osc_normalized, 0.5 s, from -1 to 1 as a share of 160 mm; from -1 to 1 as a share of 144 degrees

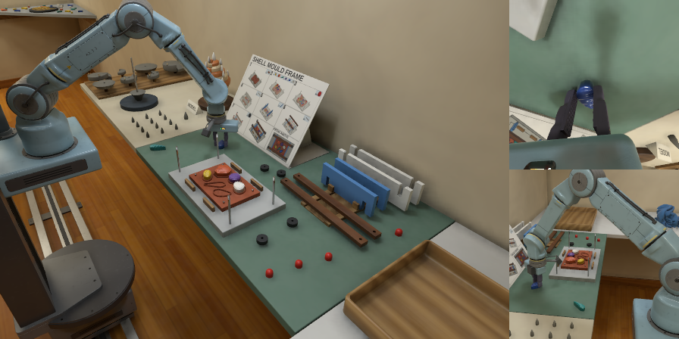R 568 -221 22, -1 1 -100, -77 64 1, 25. Base. Camera 13 -1243 657, 48 68 -55, 82 -58 0

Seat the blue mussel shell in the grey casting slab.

[-0.058, -0.101, 0.545, -0.001, -0.001, -0.039, 1.00, 0.000, 0.000, 0.000]
